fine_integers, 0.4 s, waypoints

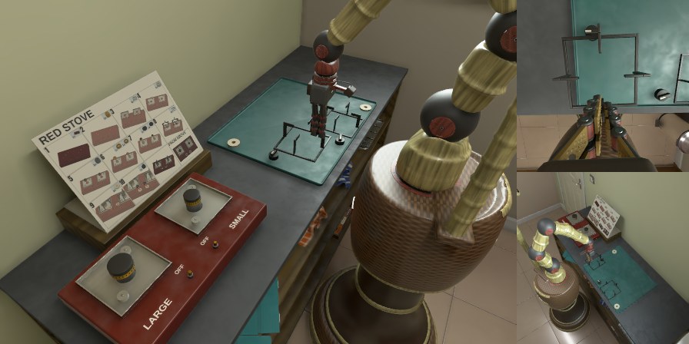R 350 -110 164, -1 -1 -100, -20 -98 2, 3. Base. Camera 245 816 816, 24 -70 -67, -95 -31 -2
35006,-10991,16363,31103,-3174,-125,317,0,0,0

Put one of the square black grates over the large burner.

43254,842,19915,31206,-3320,5,0,2,-7,2
